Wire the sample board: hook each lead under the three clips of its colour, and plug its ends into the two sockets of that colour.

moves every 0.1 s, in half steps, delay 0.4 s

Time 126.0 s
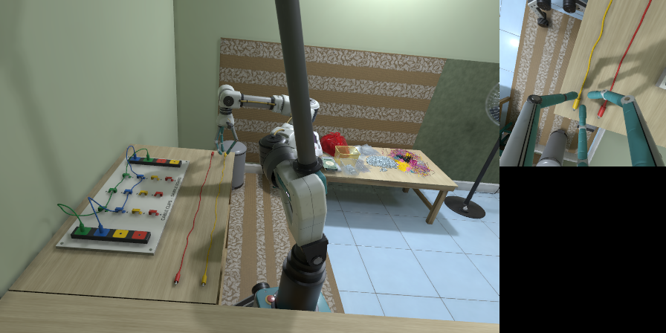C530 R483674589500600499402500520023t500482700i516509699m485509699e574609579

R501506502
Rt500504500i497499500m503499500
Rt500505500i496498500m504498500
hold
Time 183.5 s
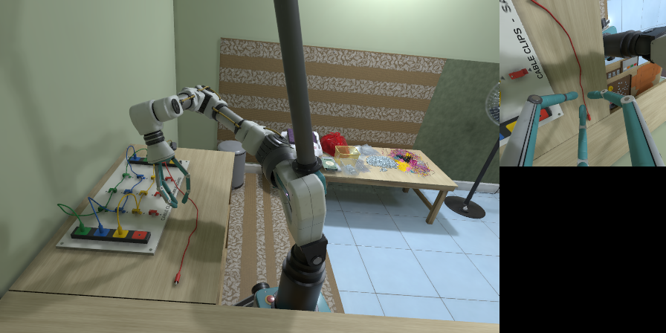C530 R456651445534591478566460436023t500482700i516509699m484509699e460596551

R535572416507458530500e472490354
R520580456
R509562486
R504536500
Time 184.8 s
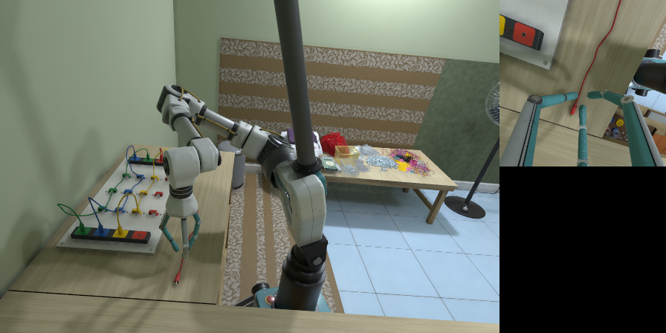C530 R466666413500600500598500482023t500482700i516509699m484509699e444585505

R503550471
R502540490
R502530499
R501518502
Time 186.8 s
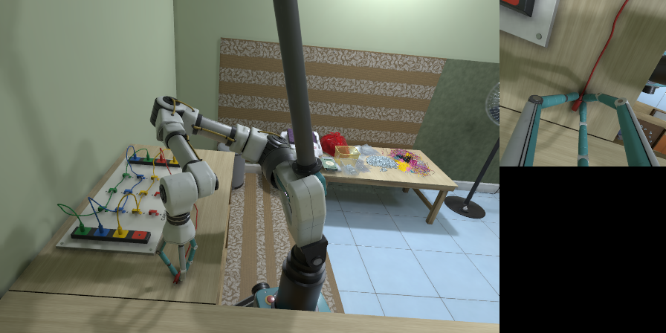C530 R466679402500600500598500483009t500484699i505503699m491506700e441592492

Rt500508497i489495495m510494495
Rt500512496i486493493m514491493
hold
Rt500509497
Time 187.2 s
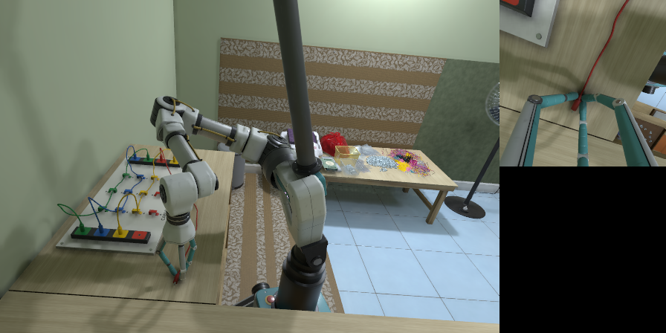C530 R466679402500600500598500483007t500483699i504502700m494504700e441592492

Rt500509497
hold
hold
R504474507496494505500
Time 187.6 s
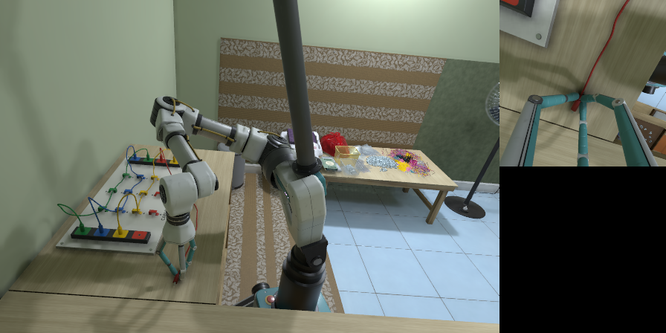C530 R466679402500600500598500483003t500485698i502500698m494504699e441592492

R507440510492486511500
R509394513488478516500e521442523
R513364516483472520500e529428534
R514346518482466521500e533426541
R515340519480464522500e534436543
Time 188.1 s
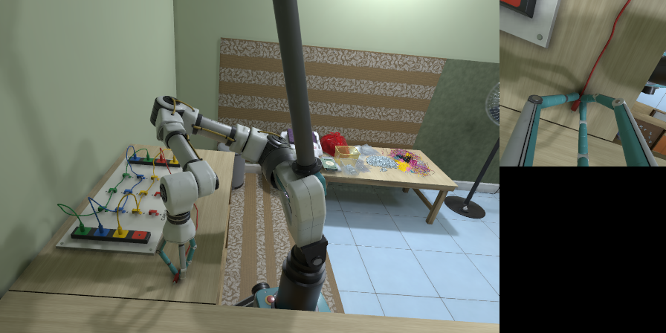C530 R466677402499600499599500484003t500485698i502500698m494504699e441591492

R514336522482464521500e536440547
R514334522481464524500e538444546
R514334522481464524500e539448543
R513346520484464522500e534456534
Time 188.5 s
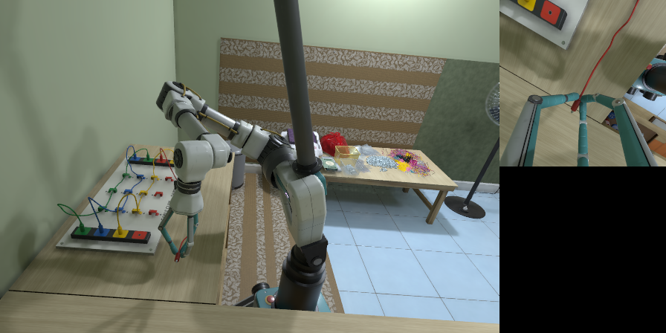C530 R467656403489599489599511500003t500485698i502500698m494504699e445581500

R513400516501462520500
R513470511522462516500
R513552502544464511500
R510606497557470506500e483496369
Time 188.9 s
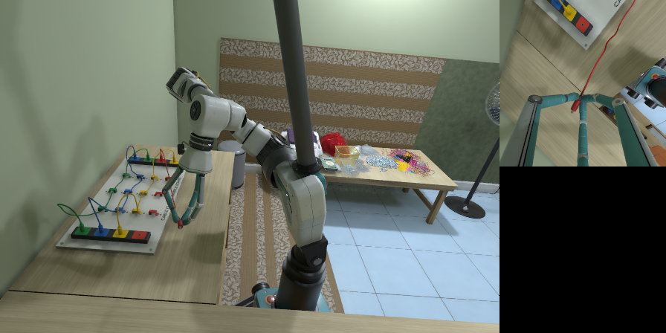C530 R468629405480595475595524517003t500485698i502500698m494504699e452572511

R509624495556478504500e483504362
R508614498549484503500e488508375
R505576502530490502500
R504540503
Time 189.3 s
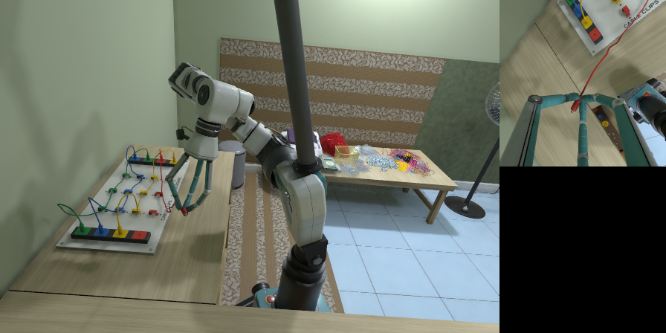C530 R470625407477596483587528540003t500485698i502500698m494504699e454568509

R502516504505498502500
hold
R502502504
hold
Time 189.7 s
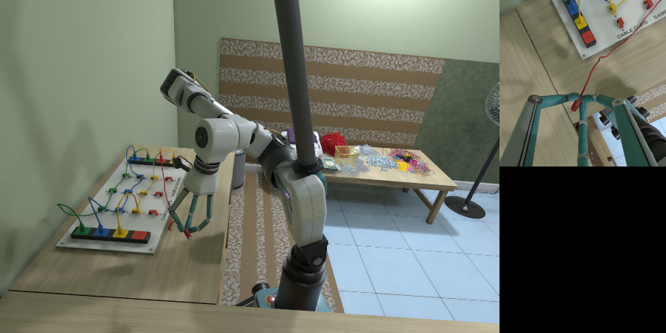C530 R470641408477597505583517553003t500485698i502500698m494504699e452569492

R487502500496502505500
R460504492490508510500
R422506485481516519500
R388508476474524527500e491514509
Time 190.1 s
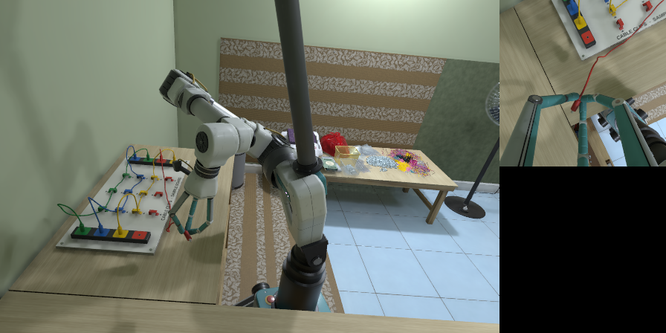C530 R470642408476597507582516554003t500485698i502500698m494504699e451569490

R367512471469528535500
R358516467468530537500
R359526464468528537500
R366536460469526535500
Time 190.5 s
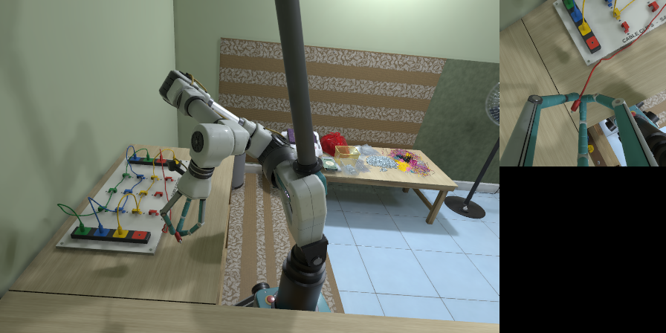C530 R462643406470595502584525548003t500485698i502500698m494504699e451570492

R380550457471522531500e476548467
R396560453476518527500e477550456
R410570450480514522500
R422578451481512519500
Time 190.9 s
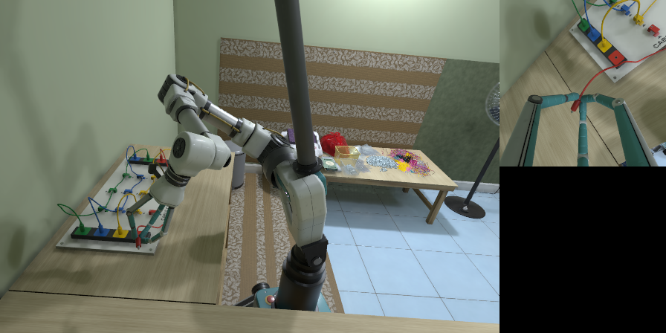C530 R438645399452588493583548528003t500485698i502500698m494504699e448574495

R442552472499506514500
R468502508526496507500
R496448543554488503500
R517418566572484498500
